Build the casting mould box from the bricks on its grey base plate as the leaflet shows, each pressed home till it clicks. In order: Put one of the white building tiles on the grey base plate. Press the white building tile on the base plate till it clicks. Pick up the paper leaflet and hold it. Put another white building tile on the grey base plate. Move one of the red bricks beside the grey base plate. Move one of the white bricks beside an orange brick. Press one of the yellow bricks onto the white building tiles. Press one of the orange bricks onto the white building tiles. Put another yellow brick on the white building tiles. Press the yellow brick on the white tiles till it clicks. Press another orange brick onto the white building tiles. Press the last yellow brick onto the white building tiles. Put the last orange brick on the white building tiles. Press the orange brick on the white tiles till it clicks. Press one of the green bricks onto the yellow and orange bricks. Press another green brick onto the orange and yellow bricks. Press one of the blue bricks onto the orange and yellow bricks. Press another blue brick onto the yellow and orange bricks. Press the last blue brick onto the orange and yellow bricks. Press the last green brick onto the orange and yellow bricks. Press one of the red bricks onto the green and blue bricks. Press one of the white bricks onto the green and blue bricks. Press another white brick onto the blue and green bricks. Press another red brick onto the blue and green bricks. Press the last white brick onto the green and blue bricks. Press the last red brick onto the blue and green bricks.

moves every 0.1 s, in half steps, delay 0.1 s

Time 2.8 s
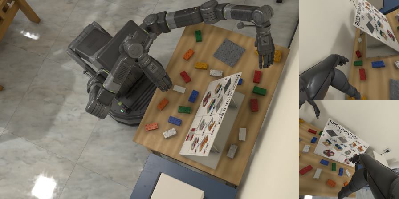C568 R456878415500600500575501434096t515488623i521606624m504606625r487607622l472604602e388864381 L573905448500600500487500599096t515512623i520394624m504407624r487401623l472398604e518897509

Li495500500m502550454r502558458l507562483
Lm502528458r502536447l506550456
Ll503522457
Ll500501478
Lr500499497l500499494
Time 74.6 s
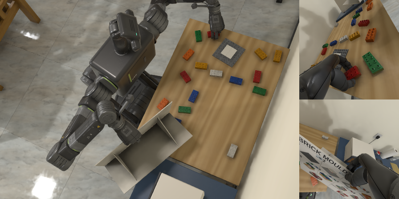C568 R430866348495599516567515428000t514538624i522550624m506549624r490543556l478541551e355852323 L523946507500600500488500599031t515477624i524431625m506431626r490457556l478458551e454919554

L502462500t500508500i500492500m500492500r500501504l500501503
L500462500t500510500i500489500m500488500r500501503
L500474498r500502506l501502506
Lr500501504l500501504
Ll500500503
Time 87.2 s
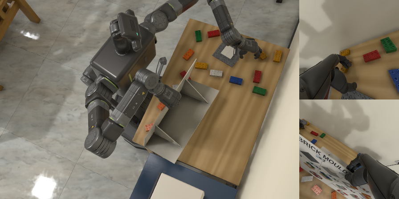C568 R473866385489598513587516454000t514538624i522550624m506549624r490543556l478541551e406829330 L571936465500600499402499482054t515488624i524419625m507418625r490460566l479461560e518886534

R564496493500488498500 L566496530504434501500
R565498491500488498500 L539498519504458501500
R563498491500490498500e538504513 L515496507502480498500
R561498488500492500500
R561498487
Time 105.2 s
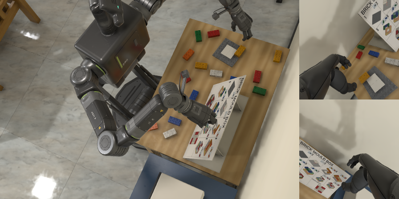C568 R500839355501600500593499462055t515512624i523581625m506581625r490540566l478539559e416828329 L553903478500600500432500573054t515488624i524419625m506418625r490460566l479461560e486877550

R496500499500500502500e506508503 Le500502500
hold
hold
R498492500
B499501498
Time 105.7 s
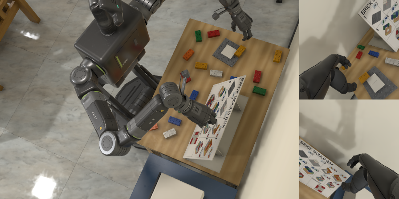C568 R500839355500600500593500462055t515512624i523581625m506581625r490540566l478539559e417829329 L553903478500600500432500573054t515488624i524419625m506418625r490460566l479461560e486877551

B495505489
B489510477
B483516464
B478521453
B474526443
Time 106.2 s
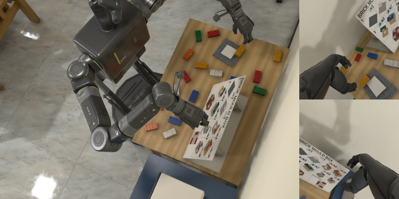C568 R489840355500600500588500453055t515512624i523581625m506581625r490540566l478539559e403828338 L554903472500600500440500580054t515488624i524419625m506418625r490460566l479461560e494877552

B471529435
B469532429
B467534425
B466535424
B467535425
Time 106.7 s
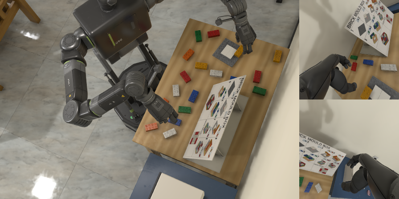C568 R460839362500600500573500431055t515512624i523581625m506581625r490540566l478539559e373829368 L554903458500600500463500593054t515488624i524419625m506418625r490460566l479461560e518877550

B468533429
L500498498 B470530434
B474526442
B478522451
B484516463
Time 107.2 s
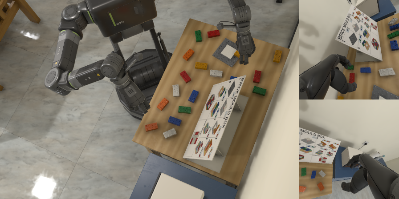C568 R437839376500600500554500416055t515512624i523581625m506581625r490540566l478539559e354829401 L551903447500600500486500599054t515488624i524419625m506418625r490460566l479461560e537877543

B489511475
B494505488
hold
hold
hold
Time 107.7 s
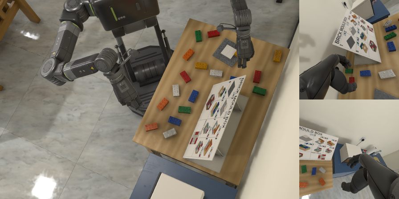C568 R433839378500600500551500414055t515512624i523581625m506581625r490540566l478539559e351829408 L549903444500600500491500600054t515488624i524419625m506418625r490460566l479461560e541877542

hold
hold
hold
hold
hold
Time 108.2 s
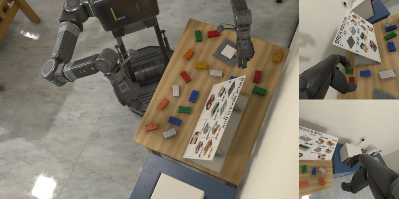C568 R433839378500600500551500414055t515512624i523581625m506581625r490540566l478539559e351828408 L550903444500600500490500600054t515488624i524419625m506418625r490460566l479461560e541877542

L469506492
L439514482500498500500
L409524473
R498498501 L393528468500498500500
L383530466500498500500e484542452
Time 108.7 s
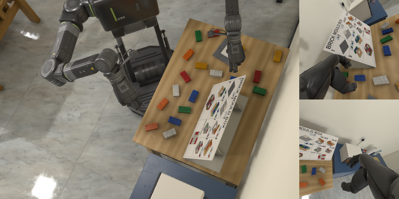C568 R433839378500600500551500414055t515512624i523581625m506581625r490540566l478539559e351828408 L534908438500600500489500599054t515488624i524419625m506418625r490460566l479461560e540880537

L382530464e472556442
L382530464500498500500e464564435
L382530464500498500500e453568432
L383530466498498501500
L384528463498498501500
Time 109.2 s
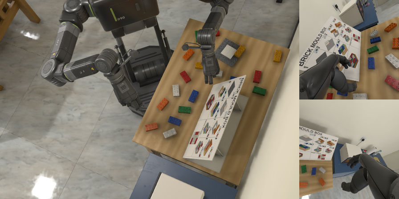C568 R433839378500600500551500414055t515512624i523581625m506581625r490540566l478539559e351828408 L505916428500600500487500599054t515488624i524419625m506418625r490460566l479461560e530896520

L386530458500498500500
L390530449500498500500
L395528437500498500500
L402526429500498500500
L405524425
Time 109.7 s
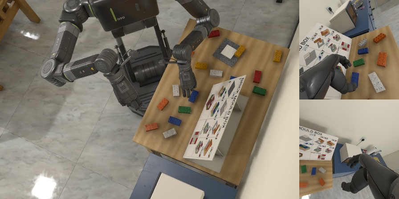C568 R433839378500600500551500414055t515512624i523581625m506581625r490540566l478539559e351828408 L477924413500600501485499599054t515488624i524419625m506418625r490460566l479461560e511907499

L408524426497498499500
L408524426497496499500
L408524426e441486420
L409526425500498500500e448476421
L414526425e436476429
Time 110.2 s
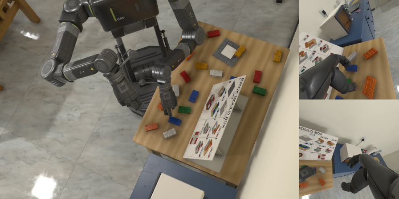C568 R433839377500600500551500414055t515512624i523581625m506581625r490540566l478539559e351828408 L454931393501600500483500599054t515488624i524419625m506418625r490460566l479461560e494906479

L412526426499498503500e420478438
L415524432e430470439
L435524448498498501500e454466447
L460522467e480470461
L483514484e494484480
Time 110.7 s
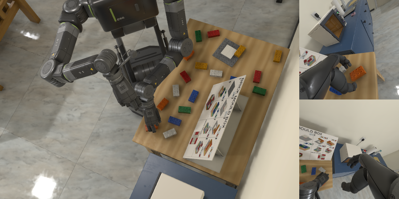C568 R432839377500600500551500414055t515512624i523581625m506581625r490540566l478539559e351828408 L435937377501600500482500598054t515488624i524419625m506418625r490460566l479461560e479899464

hold
hold
hold
hold
hold
hold
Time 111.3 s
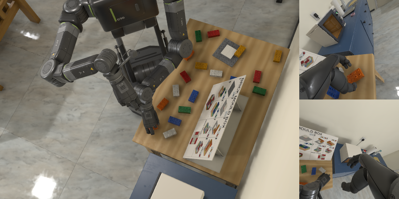C568 R432839377500600500551500414055t515512624i523581625m506581625r490540566l478539559e351828408 L435938377500600500482500598054t515488624i524419625m506418625r490460566l479461560e479898463

L505500502500498500500
hold
L504498503
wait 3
L495518503t500494500i500506500m500506500e503496496
L490538503t500488500i500511500m500511500e505494493
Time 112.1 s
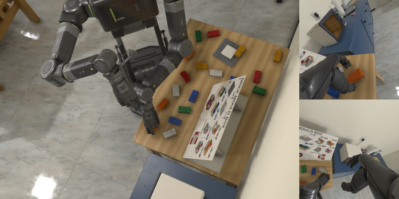C568 R432839377500600500551500414055t515512624i523581625m506581625r490540566l478539559e351828408 L435939377500600500481500598054t515488624i524419625m506419625r490460566l479461560e479898463

L494540501t500488500i500512500m500512500e505494493
L498526501t500490500i500513500m500512500e506494495
L501512502t500491500i500508500m500511500e509492495
Lt500501500i500501500m500501500e509492495
Lt502487496i499506497m500505497r500500498l500500498
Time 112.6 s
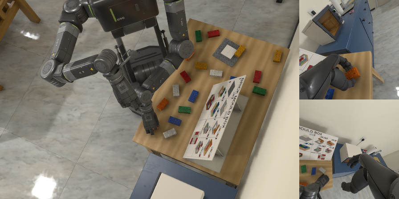C568 R433839377500600500551500414055t515512624i523581625m506581625r490540566l478539559e351828408 L434946376500600500481500598028t515476625i524433626m506433626r490460566l479461560e481896461

L502502504501500502500t503473491i498513495m499511494r500500497l500500497
Lt504465486i497518494m499516493r500500497
L502498504r500500497l501500497
Lt504465486i497518494m500517493r500500497
L501494502i498519494r500500497l501499498
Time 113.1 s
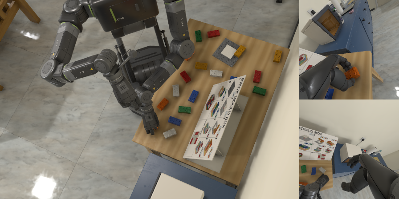C568 R432839377500600500551500414055t515512624i523581625m506581625r490540566l478539559e351828408 L434946377500600500481500598025t515474624i523434625m506433625r490460562l479461556e482896462

L501478502r500500497l500499498
L505458504
L523446518500496500500r500499497l500500498
L545446535500492500500
L573464554500486500500l500499498e568514532
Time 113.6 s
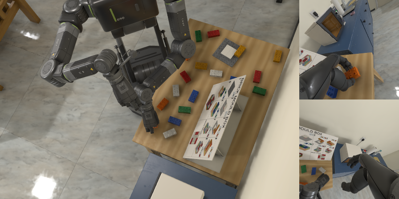C568 R432839377500600500551500414055t515512624i523581625m506581625r490540566l478539559e351828408 L437938379500600500479500598025t515474624i525434625m507433625r491460558l479460553e487896463

L594484568500484500500e580518551
L602496575502482499500r499499499e577526566
L602498575500482500500e570526574
L603500577500482500500e572518578
L603500577502482499500r500498499l500499499e574506577
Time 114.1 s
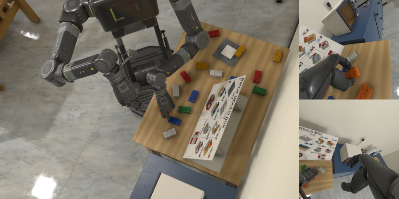C568 R433839378500600500551500414055t515512624i523581625m506581625r490540566l478539559e351828408 L460935396499600499466501594025t515474624i525434625m507433625r490459557l478459551e506902480

L603500577502482499500e572498578
L603500577502480499500e572492582
L600500576502480499500e570484583
L600500576502482499500
L602500575500482500500
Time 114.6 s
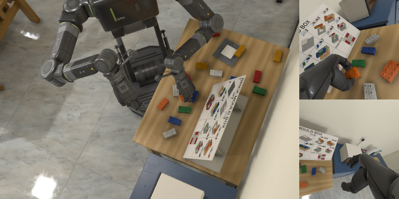C568 R433839378500600500551500414055t515512624i523581625m506581625r490540566l478539559e351828408 L486935416500600500450500587025t515474624i525434625m507433625r490457556l478458550e524899502

L600498575500482500500
L600498576500482500500
L600498576502482499500e563432587
L600498575502482499500e560420581
L600498575502482499500e556408577
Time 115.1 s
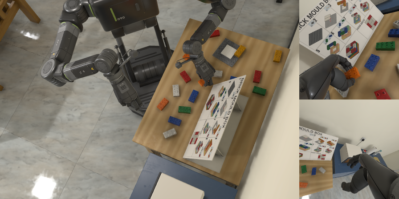C568 R433839378500600500551500414055t515512624i523581625m506581625r490540566l478539559e351828408 L512935436500600500437500578025t515474624i525434625m507433625r490457556l478458550e540884525

L600498575500482500500t506465486m498517493e550394571
L600498575500480500500e547378559
L600500575502480499500e543362539
L593500571502482499500
L572506555502488499500
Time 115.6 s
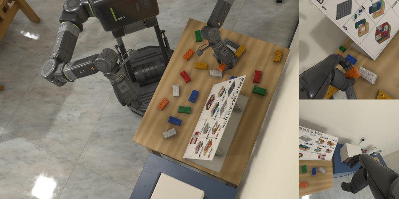C568 R433839378500600500551500414055t515512624i523581625m506581625r490540566l478539559e351828408 L537935455500600500425500566025t516474624i525434625m506434625r490457556l478458550e551852538

L548512536500492500500
L523512518
hold
L498498501501498497500
Lt503465486
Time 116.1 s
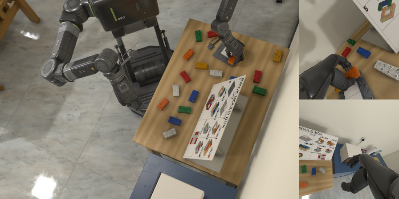C568 R433839378500600500551500414055t515512624i523581625m506581625r490540566l478539559e351828408 L546938462499600500422500562025t516474624i525434625m506434625r490457556l478458550e552844537

hold
hold
hold
hold
L497498499
L496498500
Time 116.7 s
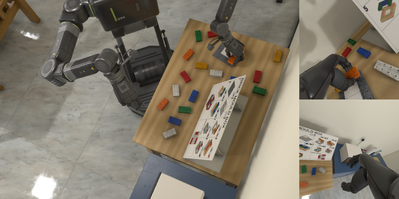C568 R433839378500600500551500414055t515512624i523581625m506581625r490540566l478539559e351828408 L546938462500600500421500562025t516474624i524434625m506434625r490457556l478458550e552845537

hold
hold
hold
L499508498496502502500
L502518499493504504500
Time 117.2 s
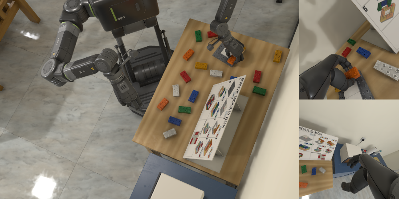C568 R433839378500600500551500414055t515512624i523581625m506581625r490540566l478539559e351828408 L546938462500600499422500562025t516474624i524434625m506434625r490457556l478458550e552845537

L501522502
L499520503
L496516502
L496512502
hold
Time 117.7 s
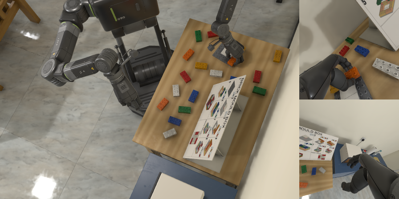C568 R433839378500600500551500414055t515512624i523581625m506581625r490540566l478539559e351828408 L546943462499600497423501563025t516474624i524434625m506434625r490457556l478458550e551849539

hold
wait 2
L499498503
hold
L501502502t502465486m500516494
L500508500
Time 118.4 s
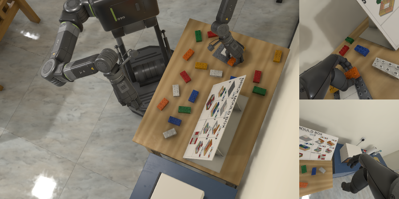C568 R433839378500600500551500414055t515512624i523581625m506581625r490540566l478539559e351828408 L546943462499600497423501563025t516474624i524434625m506434625r490457556l478458550e551849539

L498516501
L499520503
L499524503501502502500
L500526504499502503500t503465486m499516493
L500530504498500505500
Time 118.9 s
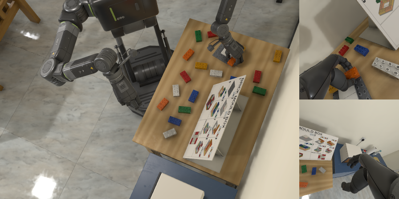C568 R432839378500600500551500414055t515512624i523581625m506581625r490540566l478539559e351828408 L546945462499600496423501564025t515475624i524434625m507434625r490457556l478458550e551850539

L500528504498500505500
L500524504
L499514503503500501500
L496504502505500497500
L496504502505500497500
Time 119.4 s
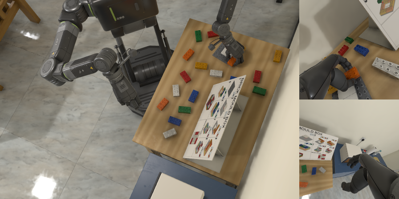C568 R432839378500600500551500414055t515512624i523581625m506581625r490540566l478539559e351829408 L546945462497600495423501564025t516475624i524435625m507435624r490457556l478458550e551849539

hold
L496504502
hold
hold
L497502499504498498500t501481495i498509497m499508497
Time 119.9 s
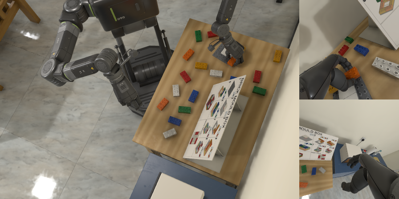C568 R433839378500600500551500414055t515512624i523581625m506581625r490540566l478539559e351828408 L546945462498600497423501564025t516475624i524435625m507435624r490457556l478458550e551850539

L497500499507496496500t500499500i500501500m500501500
Lt500501500i500499500m500499500
Lt500501500i500498500m500499500
Lt500501500i500498500m500498500
L497498499t500502500i500497500m500498500
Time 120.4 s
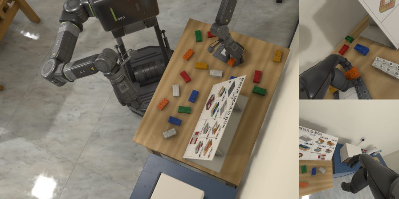C568 R433839378500600500551500414055t515512624i523581625m506581625r490540566l478539559e351828408 L546945462500600500422500562030t515478624i524432625m507432625r490457556l478458550e551852539

Lt500508499i500492500m500491500r500502504l500501503
L497494499t500513499i500488500m500487500r500501504
L498486501t500509500m500490501r500502507l501502506
L498476501t500503501i499494500l500501503
L498470501r500500503
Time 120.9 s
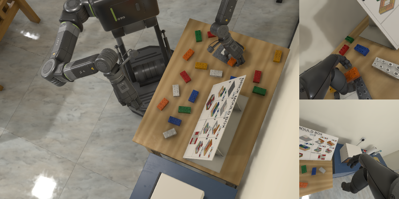C568 R433839378500600500551500414055t515512624i523581625m506581625r490540566l478539559e351828408 L546943462500600500422500562054t515489624i524420625m507419625r490460563l478460556e551850539

L497470499m499499500r500500502l500500502
L497480499r500500502
hold
L498496501r500500502l501500501
Ll501500501
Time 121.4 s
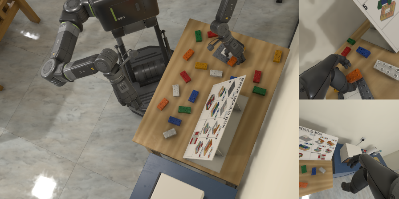C568 R433839378500600500551500414055t515512624i523581625m506581625r490540566l478539559e351828408 L546939462500600500422500562054t515488625i523419625m506419625r490459565l478460558e552845538

hold
L509494491500498500500t500495500i500505500m500505500l500501501
L528488476500494500500
L556486455500490500500t500499500i501500500m500501500
L583490439500484500500t500491499i500504500m500504499r500500498l500500499
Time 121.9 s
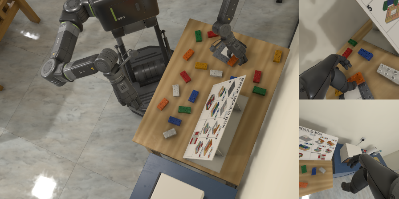C568 R433839378500600500551500414055t515512624i523581625m506581625r490540566l478539559e351828408 L552937457500600500419500559047t515484625i524422625m506423625r490460566l479461559e552848538

L604494448500480500500t500499500i500501500m500501500r500500499l501500500
L616498476500480500500t500494499i500504500m500504499
L620498510499480498500t500503500i500499500m500499500r500500501l500500501
L619496538499480498500i500499500
L618496554501480497500
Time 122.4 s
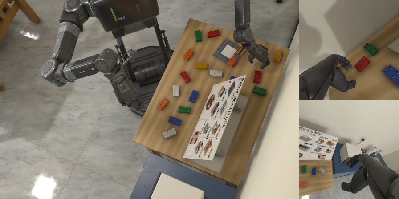C568 R433839378500600500551500414055t515512624i523581625m506581625r490540566l478539559e351828408 L581937454499600500410499544043t515482624i524424625m506424625r490460566l479461560e551853536

L614496555499480498500
L599500548499482498500
L575506536499486498500
L541508522501492497500
L516504510
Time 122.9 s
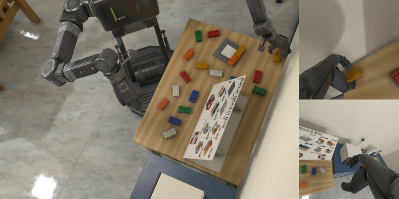C568 R433839378500600500551500414055t515512624i523581625m506581625r490540566l478539559e351829408 L603939465499600500405499532044t515483624i524424625m506424625r490460566l478461560e551851536

hold
L496496502500500500500
hold
hold
L500518500
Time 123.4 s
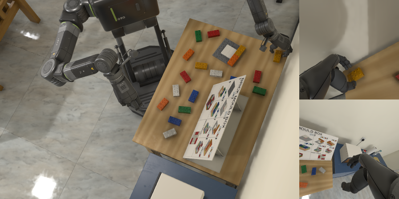C568 R433839378500600500551500414055t515512624i523581625m506581625r490540566l478539559e351829408 L604938466500600500405500532044t515483624i524424625m506424625r490460566l478461560e551851537

L500536500
L497538499
L499522498
L500508500
hold
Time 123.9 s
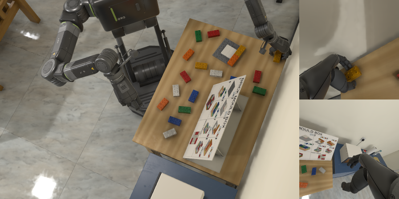C568 R433839378500600500551500414055t515512624i523581625m506581625r490540566l478539559e351829408 L604946466500600500405500532044t515483624i524424625m506424625r490460566l478461560e550859536

hold
hold
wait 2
Le494518505
Le488534511
Le482542514
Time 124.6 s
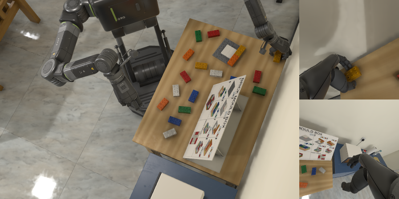C568 R433839378500600500551500414055t515512624i523581625m506581625r490540566l478539559e351828408 L604946465500600500405500531044t515483624i524424625m506424625r490460566l478461560e549862537

Le480546513
Le478548509
Le477550508
Le479542504
hold
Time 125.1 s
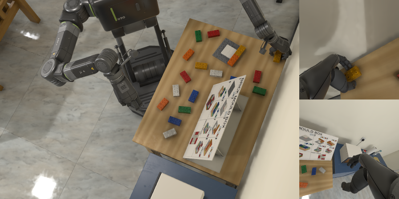C568 R433839378500600500551500414055t515512624i523581625m506581625r490540566l478539559e351829408 L604946466499600500405499531044t515483624i524424625m506424625r490460566l478461560e543874539

hold
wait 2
Lt500495500i500505500m500504500
Lt500489500i500511500m500510500
Lt500488500i500512500m500511500
Lt500489500i500510500m500511500
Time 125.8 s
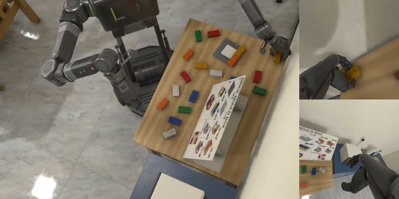C568 R433839378500600500551500414055t515512624i523581625m506581625r490540566l478539559e351828408 L604946466500600500405500531030t515476624i524431626m506430625r490460566l478461560e543874539

Lt501492498i499503499m500502499r500500499l500500499
Lt502478492i498509496m500507496r500500497l501500498
Lt504465485i498515494m500513493l501500497
L498494501i498517494m499515493r500500497
L498476501t503467487i498520494m499518493r500500497l501499497
